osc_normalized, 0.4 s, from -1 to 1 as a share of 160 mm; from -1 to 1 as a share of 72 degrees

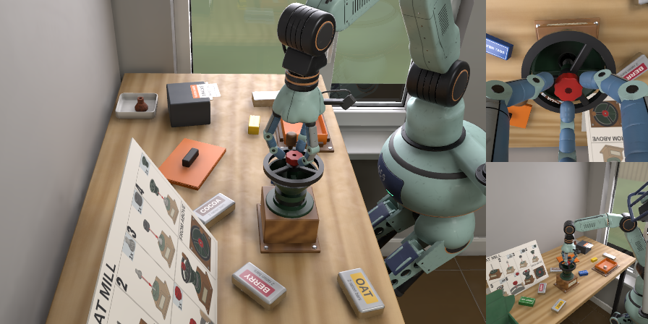R 429 269 200, 0 0 -100, 68 73 0, 35, tips 0 -26 146, 22 12 146, -22 13 146. Base. Camera 725 1061 792, -19 -78 -59, -98 22 3

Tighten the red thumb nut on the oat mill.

[-0.001, -0.001, -0.001, 0.008, 0.002, 0.666, 0.48, 0.000, -0.008, 0.001, 0.008, 0.005, 0.001, -0.006, -0.003, 0.000, 0.000, 0.000, 0.000]
